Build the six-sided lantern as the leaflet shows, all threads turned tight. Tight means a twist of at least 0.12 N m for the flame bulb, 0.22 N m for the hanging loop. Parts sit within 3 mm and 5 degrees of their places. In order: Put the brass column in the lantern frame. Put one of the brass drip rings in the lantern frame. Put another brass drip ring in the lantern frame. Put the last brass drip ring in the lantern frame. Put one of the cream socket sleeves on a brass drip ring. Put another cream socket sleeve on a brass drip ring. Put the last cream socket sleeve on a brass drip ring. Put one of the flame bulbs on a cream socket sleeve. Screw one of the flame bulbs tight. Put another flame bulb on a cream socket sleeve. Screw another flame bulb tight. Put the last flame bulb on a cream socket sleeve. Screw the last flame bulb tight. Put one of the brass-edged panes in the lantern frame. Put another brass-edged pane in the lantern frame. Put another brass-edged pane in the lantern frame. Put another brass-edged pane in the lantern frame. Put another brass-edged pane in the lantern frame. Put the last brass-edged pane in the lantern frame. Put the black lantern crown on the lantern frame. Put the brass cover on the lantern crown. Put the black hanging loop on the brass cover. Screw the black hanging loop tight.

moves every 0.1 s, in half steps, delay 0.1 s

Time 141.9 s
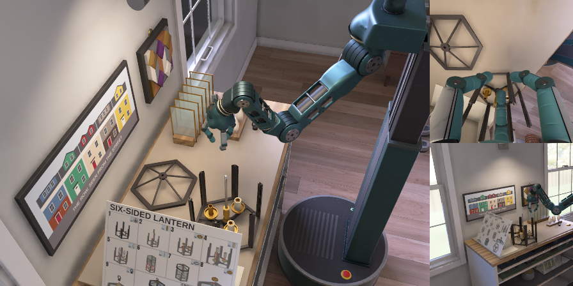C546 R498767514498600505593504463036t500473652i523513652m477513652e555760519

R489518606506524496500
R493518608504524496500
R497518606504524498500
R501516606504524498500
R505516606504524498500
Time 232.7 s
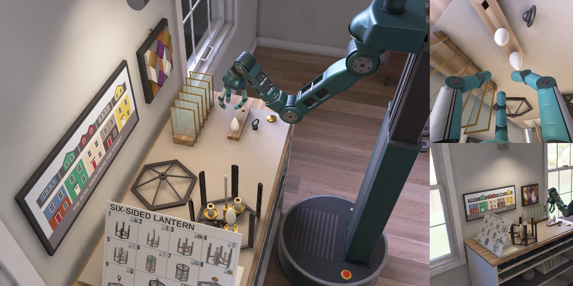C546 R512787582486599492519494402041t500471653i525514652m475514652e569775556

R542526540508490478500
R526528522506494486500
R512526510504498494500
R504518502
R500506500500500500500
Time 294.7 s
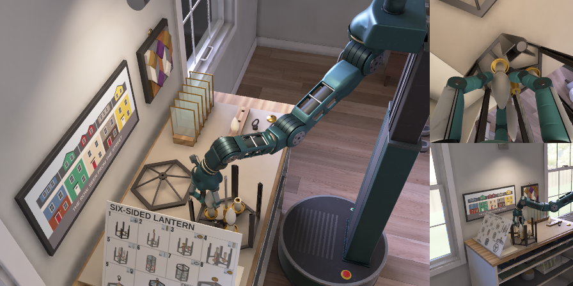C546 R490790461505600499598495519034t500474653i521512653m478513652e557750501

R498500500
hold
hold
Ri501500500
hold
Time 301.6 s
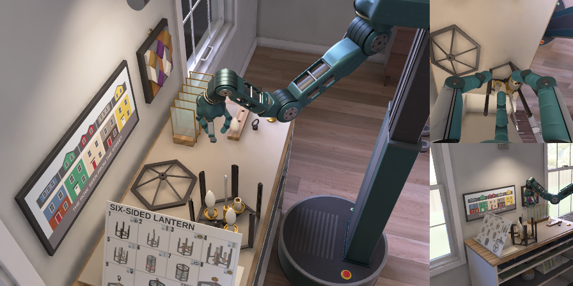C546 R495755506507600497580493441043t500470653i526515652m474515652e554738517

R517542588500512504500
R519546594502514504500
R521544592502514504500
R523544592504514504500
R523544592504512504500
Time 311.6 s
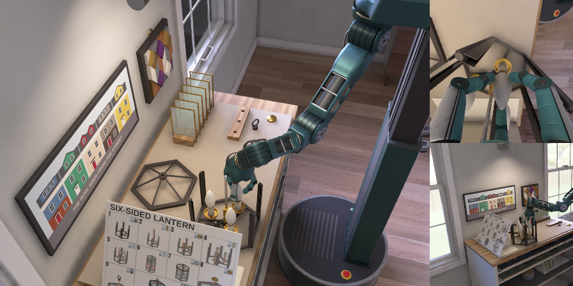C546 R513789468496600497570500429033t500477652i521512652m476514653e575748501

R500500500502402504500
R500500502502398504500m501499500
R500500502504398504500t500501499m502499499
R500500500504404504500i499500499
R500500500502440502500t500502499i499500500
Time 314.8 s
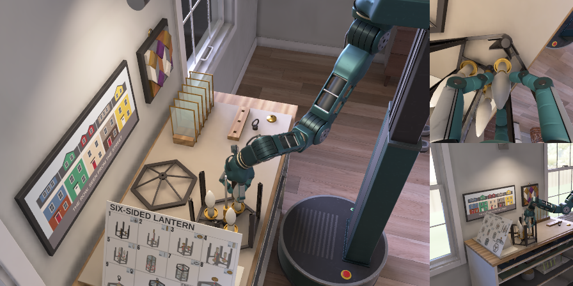C546 R513789467496600497599503483034t500475651i521512652m478513652e579755507

R500500500504404504500
R500500500502438504500
hold
hold
hold
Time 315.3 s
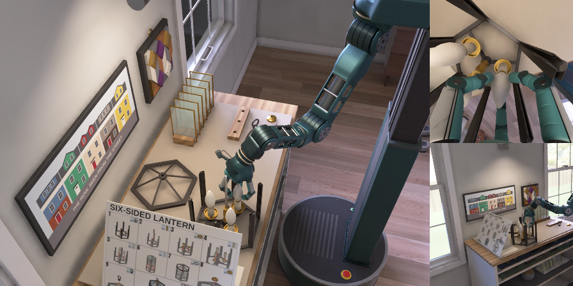C546 R513789467495600496596505529033t500475651i521512652m478513652e580758512

hold
Rt500500501i501500500m501499501
R500500502500502500500t500503501m503498501
R500500500500504500500
R500500500500510498500t500504500m499500500
R500502500500542498500t500502499i496498499m505497498
R500502502498576496500t500505497i492495497m509495496
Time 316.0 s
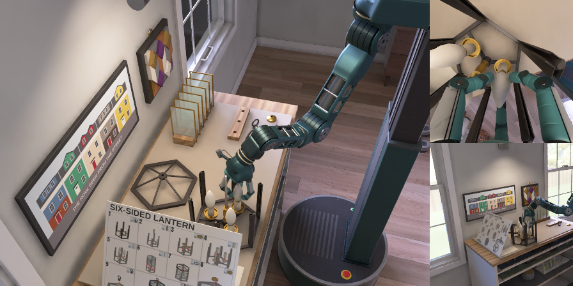C546 R513789467496600496598505521033t500477653i522513652m478513653e580757511

R500502502496596496500t500503498i495497498m507496497
R500502500498602496500t500504498m507496497
R500500500498604496500t500505498i495497498m508495496
R500500500498596498500t500506498i494496497m509495496
R498500502498560500500t500507498i492496497m510494496
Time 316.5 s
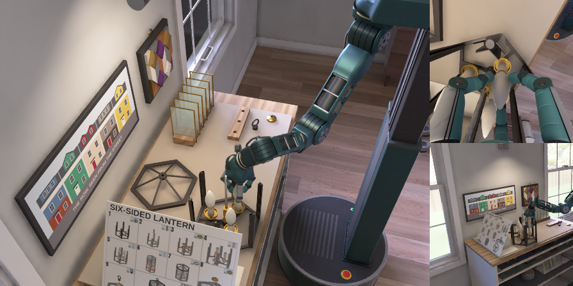C546 R513789467496600496578501437030t500477652i520512652m479512652e575748501

R500500502500522500500i491495496m511494495
Rt500507497
hold
Rt500505498i493496497m509495496
Rt500502500i498499499m503498499
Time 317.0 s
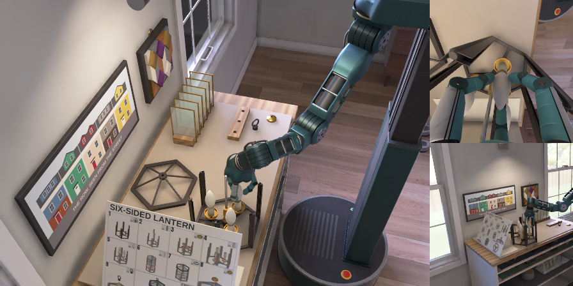C546 R513789467496600497565501424030t500477652i520512652m479512652e574747500

R500500500498496500500t500499500i501500500m499500500
Rt500499500i501501500m499501500
R498500502500492500500t500498500i502501500m498501500
R498500500502458500500
R500500500502422502500
R502500500502402504500
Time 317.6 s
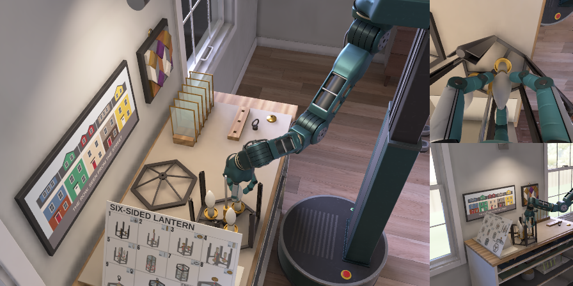C546 R513789467496600497580501440035t500475652i522513652m477513653e576751503

R500500502502398504500t500499500
R500500502504396504500
R500500500504402504500t500499500
R498500500502440504500
R498500502500478502500i501500501
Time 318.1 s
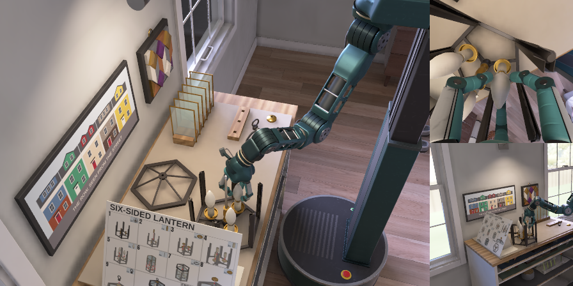C546 R513789467496600497596505527036t500474652i523513652m477513653e580757512

hold
hold
R500500500500502500500t500502500i498499500m503498500
R500500500500504500500t500504501i495497500m505497500
hold
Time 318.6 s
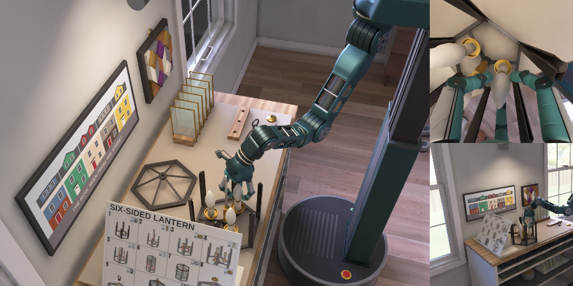C546 R513789467496600496596505528034t500475652i522513653m478513653e580757512

R500500500500510500500t500505500i495497500m500500499
R500500500498542498500t500503499i497499499m504498498
R500502500496578496500t500506497i493496497m509495496
R502502500496596496500t500507497i492495496m511493496
R502500500498600496500t500507497i491495496
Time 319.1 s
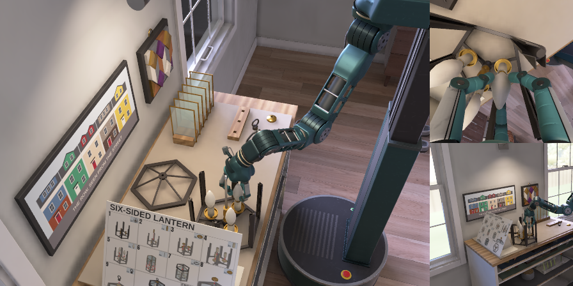C546 R513789467496600496598503479030t500477653i520511653m479512653e579755507

R500500500498602496500t500508497i490495495m511493495
R500500500498596496500i489494495m512493495
R500500500498560498500t500509496i489494494m513492494
R498500500500522500500
Rt500507497i490495495m511493495
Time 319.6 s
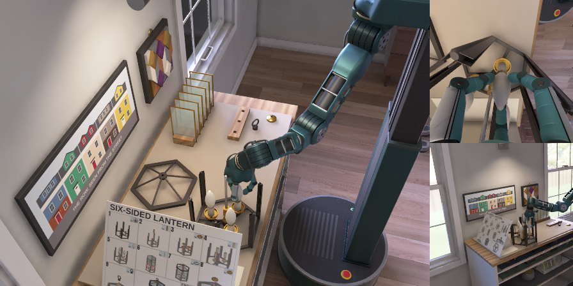C546 R513789467496600497565500424029t500478652i520511652m479512653e574747500

Rt500505498i492496496m509495496
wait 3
R498500500
Rt500507498i490495496m511494496
Rt500508497i488494495m512493495
Ri488494495m513493495
Ri488494495
Rt500504499i494497498m506496498
R498500500500498500500t500500501i501500500m499500500
Rt500499500
R498502500500498500500t500498500i501501500m499501500
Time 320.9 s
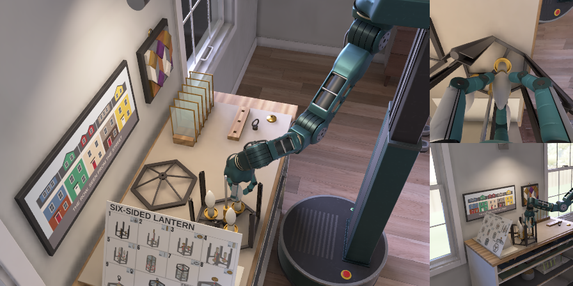C546 R513789467496600497566501425032t500477653i522512653m478513653e574747500

R498502500500476500500t500498499m499501499
R500502500502438502500m499501500
R500500500502410502500i500500499
R500500502504400504500
R500498502502398504500
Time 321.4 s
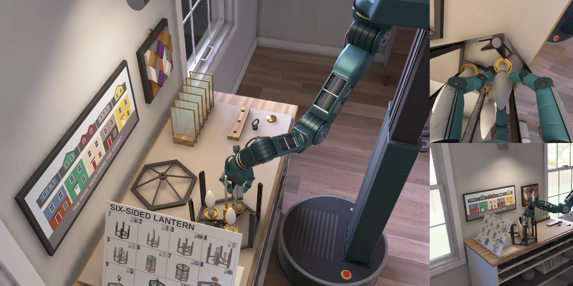C546 R513789467496600497596503474035t500475652i523513652m477513653e578754506

R502500502502398504500
R500500502502420504500
R498500500502460502500
hold
Rm501500499
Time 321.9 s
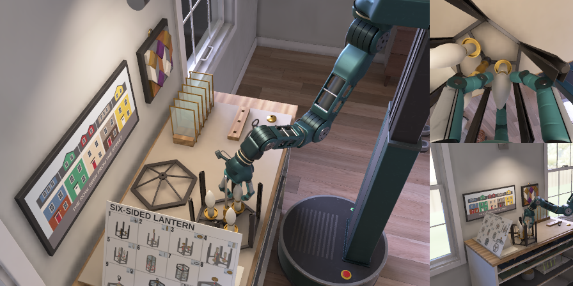C546 R512789467496600496595505529035t500475652i522513652m477513653e580757512

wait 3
R502500502
hold
R502500502
hold
hold
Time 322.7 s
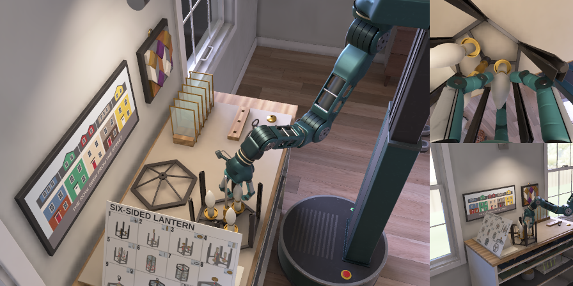C546 R513789467496600496596505529035t500475652i522513652m477513652e580757512

R500500500500502500500t500502500i499499500m502499500
Rt500504500i497498500m504498500
R500500500500502500500
R500500500500510500500t500499500i497498500m499500500
R500500500498542498500t500501500i499500500m502499499
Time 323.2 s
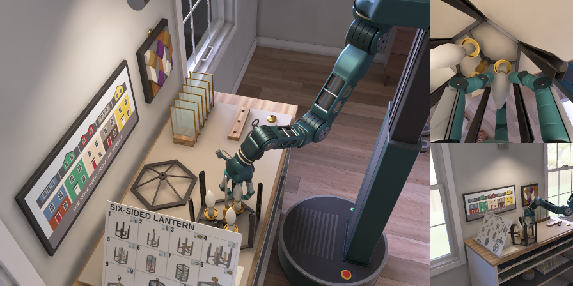C546 R513789467496600497597505525032t500476653i521512652m478513653e580757512

R500502500496578496500t500505498i496498498m506496497
R500502500498596496500t500509497i493496497m511493496
R500500498498600498500t500510496i491495496m512493495
R500500500498602498500i491495496m512493495
R500500500496596498500
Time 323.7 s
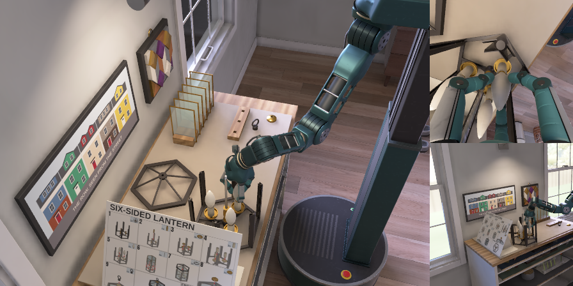C546 R513790467496600497578501437030t500477652i519511652m479512652e576751503

R498500500498562498500
R498498500i491495496m512493495
Rt500507497i492495496m511493495
Rt500507498i493496497m509494496
Rt500504498i495497498m506496497
Rt500501499i498499499m502499499
R498500500500498500500t500499500i501500500m499500500
Rt500499500
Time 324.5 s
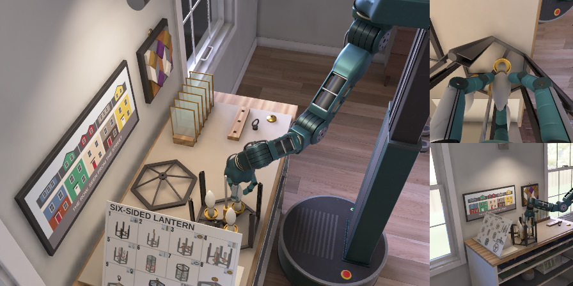C546 R513790467496600497565500424031t500477652i520512652m478513652e574747500

R500500500500492500500t500498500i501501500m499501500
R500500500500458500500
R500500500502422502500t500499500
R502500502504404504500
R502500502504398504500
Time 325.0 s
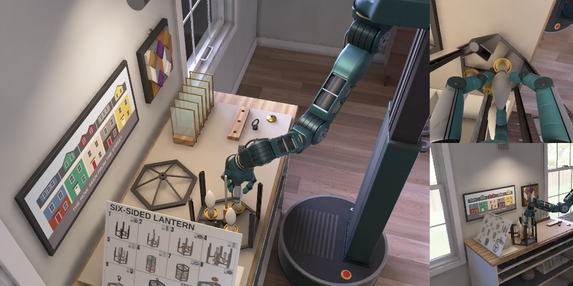C546 R513790467496600497590502456035t500475652i522513652m477513653e578753505

R500502502502396504500
R498502502502404504500
R498500502502440504500
R500500500500478502500
R502500500
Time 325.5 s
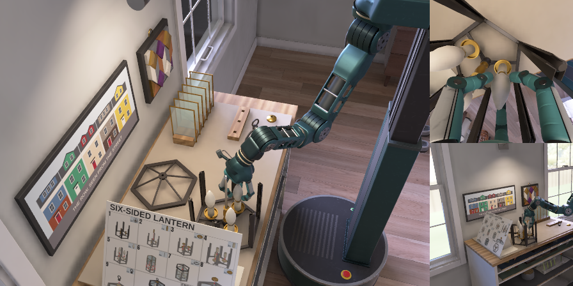C546 R513790467495600496596505529035t500474652i522513652m477514653e580758512

hold
Rt500502500i498499500m503498500
R500500502500502500500t500504500i496498500m505497500
hold
R500500500500504500500t500499500i499499500m500500499
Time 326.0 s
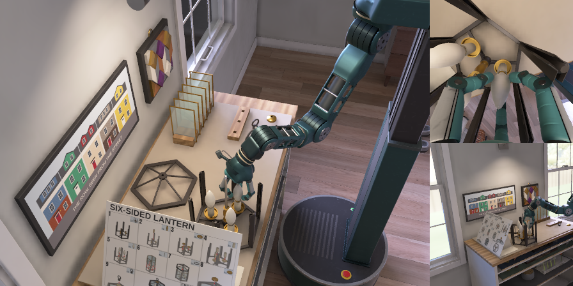C546 R513789467495600496596506528032t500476653i520512653m478513653e581758512

R500500500500510498500t500503498i496498498m505497497
R500502500500542498500t500506497i492496496m510494495
R500502500498576496500m509495497
R500500500496596496500i494496497
R500500500498602496500t500507498i493496497m509494496
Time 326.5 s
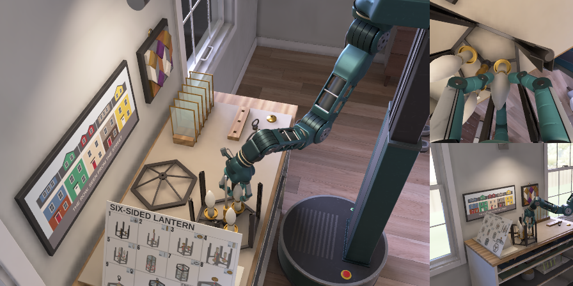C546 R513790467496600496599503489030t500476652i519511652m479512652e579755507

R500500500498604496500i492495497m511494496
R498500500498596498500t500508498i491494496m512493495
R498500500498560500500t500508497
R498498502500522500500
hold
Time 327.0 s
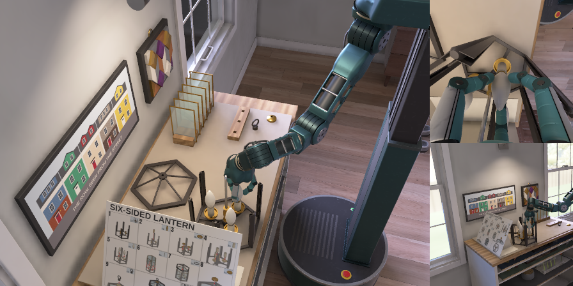C546 R513790467495600497565501424030t500477652i519511652m479512653e574747500

R498500502
Rt500506498i492496497m509494496
R498500502498498500500t500502499i497498499m503498499
R498500500498496500500t500499500i501500500m499500500
Rt500499500i501501500m499501500
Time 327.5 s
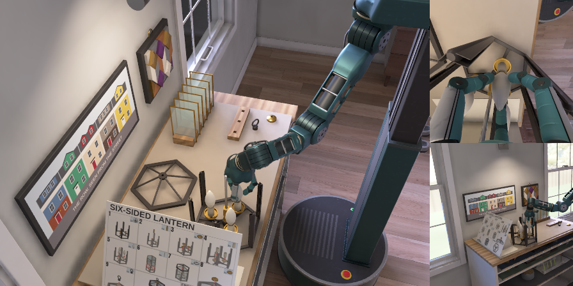C546 R513790467496600497565500424032t500476652i520512652m478513653e574747500

R498500500500492500500t500498500i502501500m498501500
R498500500502458500500
R500500500502422502500
R502500502502402504500
R502500502502398504500
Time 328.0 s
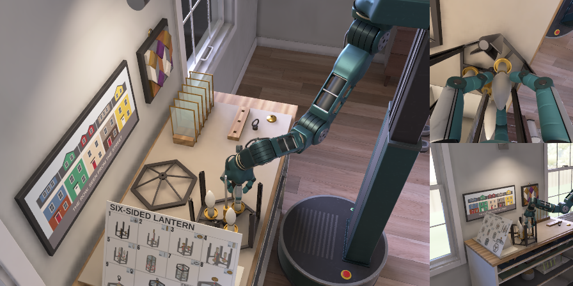C546 R513790467496600497593502464036t500474652i522513652m476514653e578753505

R500500502504396504500
R498500500504404504500i501500500
R498500500502440504500
R500500502500478502500t500499500
hold
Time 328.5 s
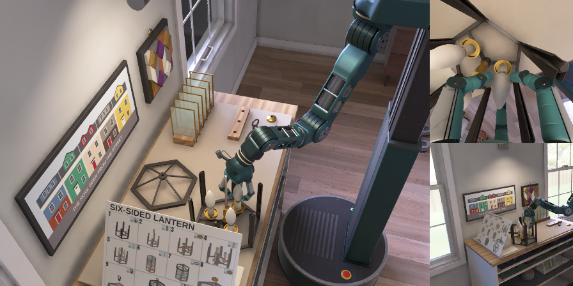C546 R513790467495600497596505529036t500474652i523513652m476514653e580758512

hold
Rt500502500i498499500m504498499
R500500500500504500500t500504500i496498500m506497499
hold
R500500500500510498500t500499501i496497500m501500500
